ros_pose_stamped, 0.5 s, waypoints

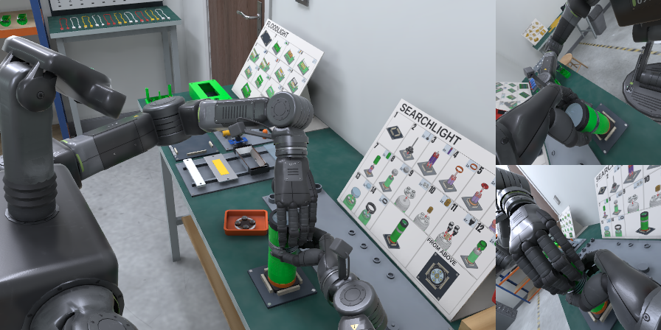R 466 -45 910, -40 88 -25, 91 42 1, 50, tips 17 15 124, 22 81 125, 5 79 125, -11 78 121, -28 76 109. L 462 -39 949, 0 1 -100, 49 87 1, 62, tips 15 -8 124, 21 -85 125, 4 -85 125, -13 -85 122, -27 -88 109. Base. Camera 33 -611 1533, 44 72 -53, 85 -52 0
right_pose: {position: {x: 0.4657, y: -0.0453, z: 0.9101}, orientation: {x: -0.425, y: -0.668, z: -0.333, w: 0.513}}
right_gripper: {position: 0.0505}
right_thumb: {thumb_x: 0.0168, thumb_y: 0.0148, thumb_z: 0.1244}
right_index: {index_x: 0.0224, index_y: 0.0811, index_z: 0.1254}
right_middle: {middle_x: 0.0053, middle_y: 0.0795, middle_z: 0.1255}
right_ring: {ring_x: -0.0111, ring_y: 0.0780, ring_z: 0.1215}
right_little: {little_x: -0.0276, little_y: 0.0759, little_z: 0.1093}
left_pose: {position: {x: 0.4621, y: -0.0386, z: 0.9488}, orientation: {x: -0.253, y: -0.968, z: -0.005, w: 0.001}}
left_gripper: {position: 0.0625}
left_thumb: {thumb_x: 0.0148, thumb_y: -0.0079, thumb_z: 0.1245}
left_index: {index_x: 0.0208, index_y: -0.0854, index_z: 0.1254}
left_middle: {middle_x: 0.0041, middle_y: -0.0853, middle_z: 0.1254}
left_ring: {ring_x: -0.0127, ring_y: -0.0855, ring_z: 0.1219}
left_little: {little_x: -0.0274, little_y: -0.0881, little_z: 0.1092}
base: {forward: 0.0000, left: 0.0000, turn_left: 0.000}

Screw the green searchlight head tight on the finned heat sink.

right_pose: {position: {x: 0.4663, y: -0.0459, z: 0.9028}, orientation: {x: -0.429, y: -0.667, z: -0.329, w: 0.513}}
right_gripper: {position: 0.0359}
right_thumb: {thumb_x: 0.0152, thumb_y: 0.0641, thumb_z: 0.1054}
right_index: {index_x: 0.0206, index_y: 0.0521, index_z: 0.1184}
right_middle: {middle_x: 0.0051, middle_y: 0.0635, middle_z: 0.1213}
right_ring: {ring_x: -0.0108, ring_y: 0.0709, ring_z: 0.1205}
right_little: {little_x: -0.0275, little_y: 0.0757, little_z: 0.1093}
left_pose: {position: {x: 0.4627, y: -0.0368, z: 0.9483}, orientation: {x: 0.247, y: -0.969, z: -0.001, w: 0.000}}
left_gripper: {position: 0.0623}
left_thumb: {thumb_x: 0.0148, thumb_y: -0.0080, thumb_z: 0.1245}
left_index: {index_x: 0.0207, index_y: -0.0857, index_z: 0.1254}
left_middle: {middle_x: 0.0041, middle_y: -0.0852, middle_z: 0.1254}
left_ring: {ring_x: -0.0127, ring_y: -0.0856, ring_z: 0.1219}
base: {forward: -0.0001, left: -0.0002, turn_left: 0.000}
